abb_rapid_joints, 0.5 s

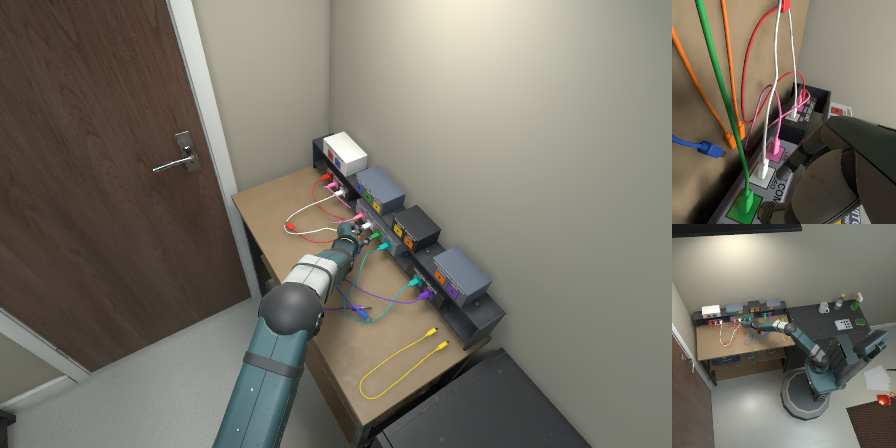R joints 49 59 77 -23 -69, 558 -608 92, 0 -85 -52, 100 -1 2, 15, tips 15 26 124, 15 69 125, 6 44 70. Torso joints 619. Base. Camera 7 -141 977, 54 -35 -76, -52 -85 3
MoveAbsJ [48.8,59.4,77.0,-22.6,-68.6], vmax, fine, tool0;
g_MoveTo 15.4;
Set_thumb [15.4,25.9,123.8];
Set_index [15.5,68.9,125.4];
Set_middle [6.3,43.8,70.4];
Set_torso [619.1];
Set_base [0.0,0.0,0.0];

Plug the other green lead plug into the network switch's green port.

MoveAbsJ [44.0,44.9,95.1,-18.6,-55.8], vmax, fine, tool0;
g_MoveTo 15.9;
Set_thumb [15.0,26.1,123.8];
Set_index [15.5,68.4,125.4];
Set_middle [6.4,43.7,73.8];
